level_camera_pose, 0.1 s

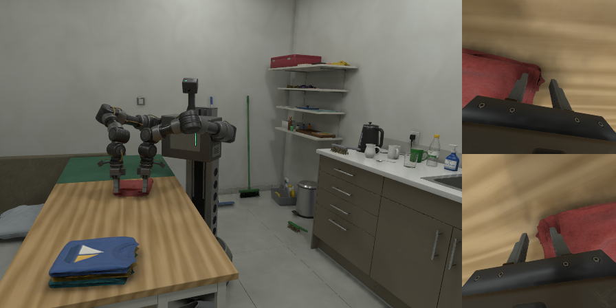R -583 549 1556, -1 100 -5, -16 5 99, 44. L -441 550 1580, -7 100 -7, 17 -5 -98, 44. Base. Camera 592, 1 21 98, 100 -4 0
R354637639499600495484505599044 L390638645493600493517495402044 B500500500

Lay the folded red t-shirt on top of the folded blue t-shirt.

R354635640499600497484503599044 L390635646493600495517496402044
